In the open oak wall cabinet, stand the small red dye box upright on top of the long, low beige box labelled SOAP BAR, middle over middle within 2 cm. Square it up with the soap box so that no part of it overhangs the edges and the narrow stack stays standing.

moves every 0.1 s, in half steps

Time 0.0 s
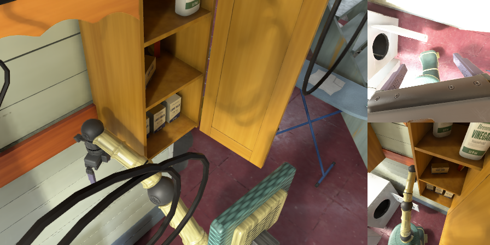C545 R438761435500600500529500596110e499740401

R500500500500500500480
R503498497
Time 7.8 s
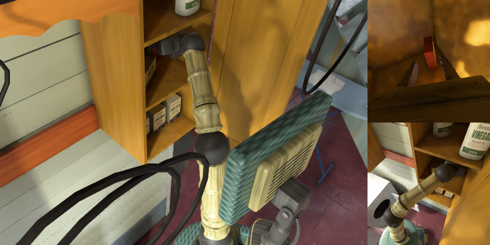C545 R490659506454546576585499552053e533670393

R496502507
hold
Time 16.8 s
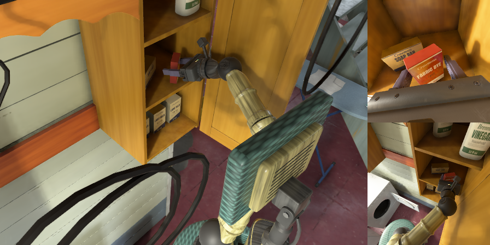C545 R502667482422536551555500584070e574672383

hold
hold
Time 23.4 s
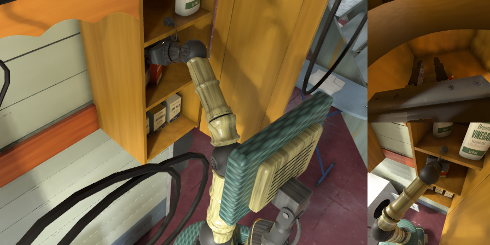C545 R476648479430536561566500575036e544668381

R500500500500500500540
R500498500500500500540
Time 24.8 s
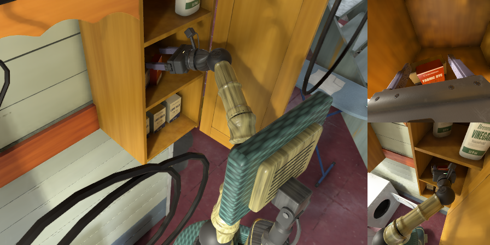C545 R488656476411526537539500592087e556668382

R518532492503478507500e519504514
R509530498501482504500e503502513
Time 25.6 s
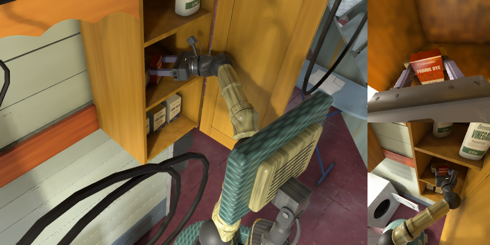C545 R487663476406523525526500597065e559669387

hold
hold
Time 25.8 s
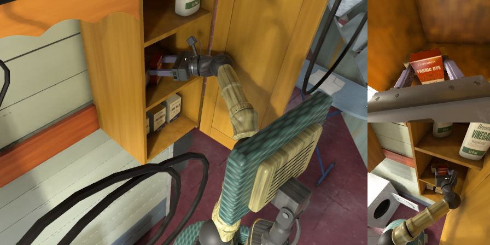C545 R487663476406523525526500597065e559669387

hold
hold
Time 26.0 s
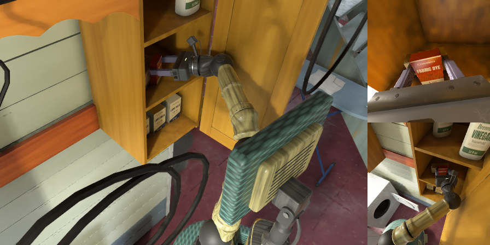C545 R487663476406523525526500597065e559669387

R498498500
hold
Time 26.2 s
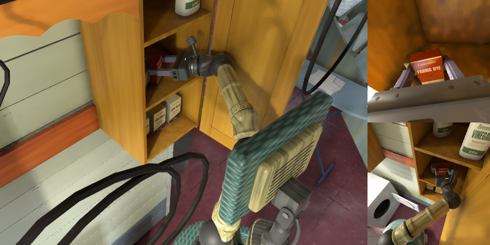C545 R487662476406523525526500597065e559669387

hold
R500500498500500500497
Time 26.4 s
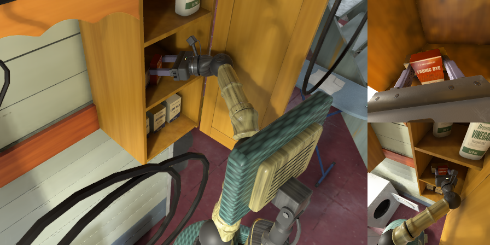C545 R487662476406523525526500597065e559669387

R500500498500500500496
hold
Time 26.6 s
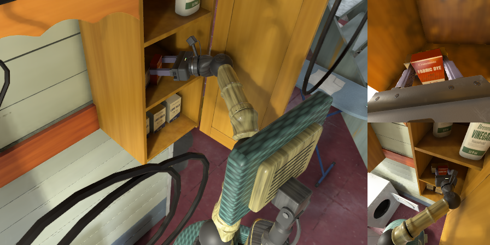C545 R487662476406523525526500597061e559669387

R500500500500500500497
hold
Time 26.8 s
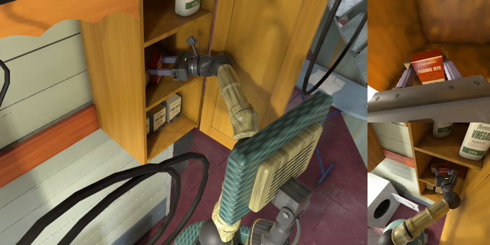C545 R487662476406523525526500597059e559669387

hold
hold
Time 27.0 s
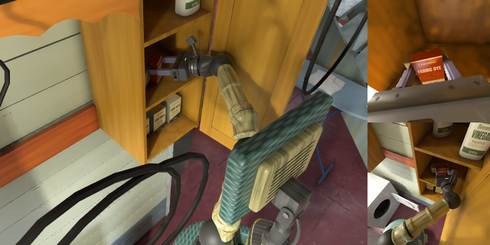C545 R487662476406523525526500597059e559669387

hold
R502492500
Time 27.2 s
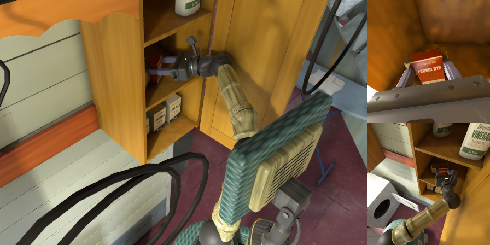C545 R487662476406523525526500597059e559669387

R504482499
R511468496
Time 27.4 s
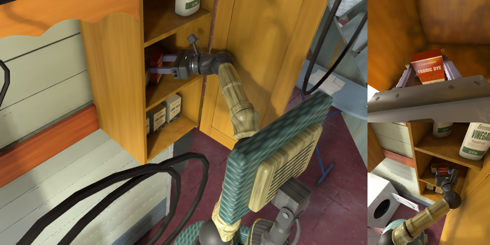C545 R488660476406523525526500597059e560669387

R518458494
R516452493498500498500
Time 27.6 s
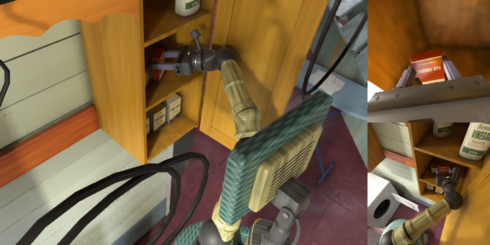C545 R490655475406523525526500597059e560669388

R507450495
R494452501
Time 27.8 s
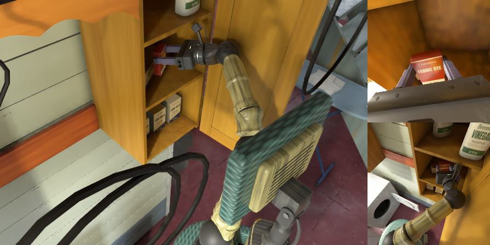C545 R490649474406524525526500597059e561670391

R485458503
R479470502502500502500
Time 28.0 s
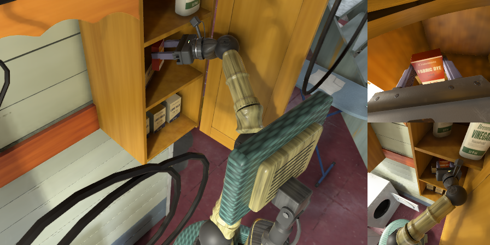C545 R488645475406524525526500597059e562671394

R475482503
R464488505
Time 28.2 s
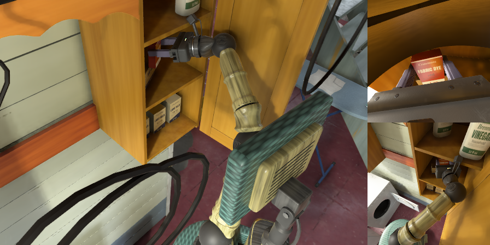C545 R485643475406523525526500597059e561671396

R458494507
R463500508
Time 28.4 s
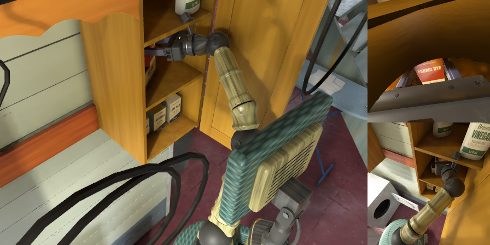C545 R480643476406523525526500597059e560672399

R476502505500502502500
R490498500
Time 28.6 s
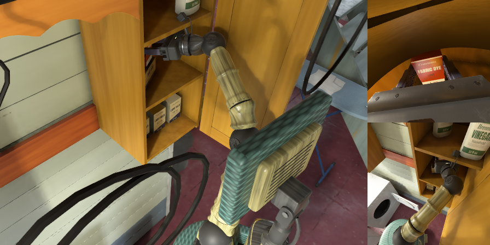C545 R478643476406522526526500596059e559672400

R497498497
hold
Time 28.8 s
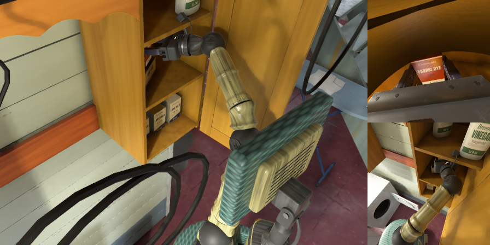C545 R478643476406522526527500596059e559672400

hold
hold
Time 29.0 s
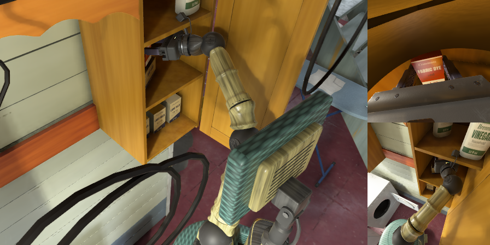C545 R478643476406522526527500596059e559672400

hold
R502498498
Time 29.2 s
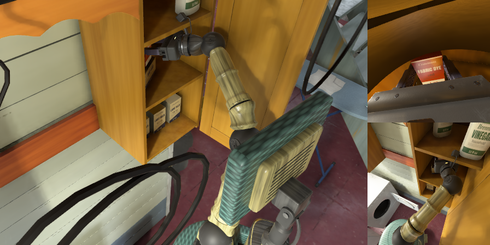C545 R478643476406522526526500596059e559672400

hold
R502500500
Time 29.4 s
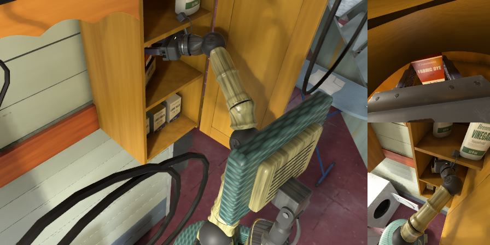C545 R478643476406522526527500596059e559672400

hold
hold
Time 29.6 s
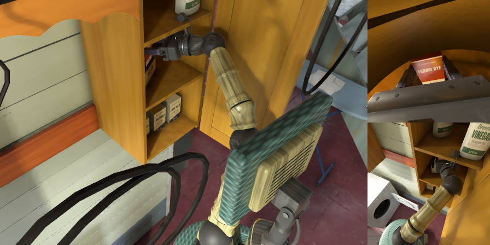C545 R478643476406522526526500596059e559672400

R500506500
R500512500
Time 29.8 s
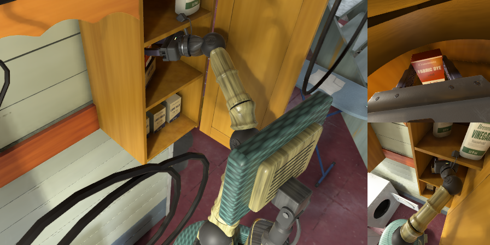C545 R478644476406522526526500596059e559672399

R500512500
R500508498
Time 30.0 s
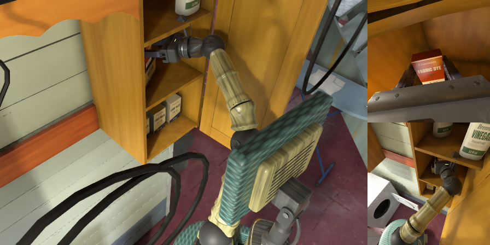C545 R478646476406522526527500596059e559672398

R500504498e493498494
R500502500e495500497
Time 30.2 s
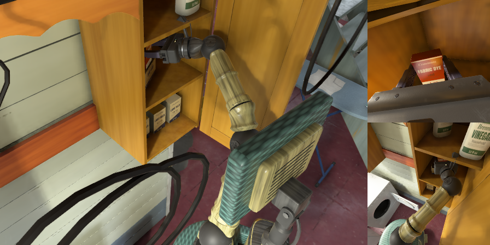C545 R478646476406522526527500596059e559671398

Re498500500
hold
